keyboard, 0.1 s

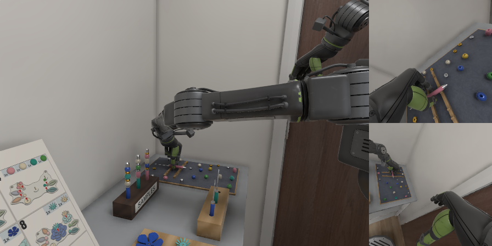R 385 35 731, 0 100 0, -39 0 92, 96, tips 15 -12 123, 21 106 124, 4 106 125, -13 107 122, -28 104 102. L -27 376 892, 1 100 -1, -30 -1 -95, 1, tips 15 -33 124, 16 -55 126, 7 -43 72, -10 -40 63, -21 -39 57. Base. Camera 404, 1 21 98, 100 -3 0

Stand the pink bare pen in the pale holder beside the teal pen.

L> r5 x1 middle 0 0 -1 ring 0 0 -2 little 0 -1 -2
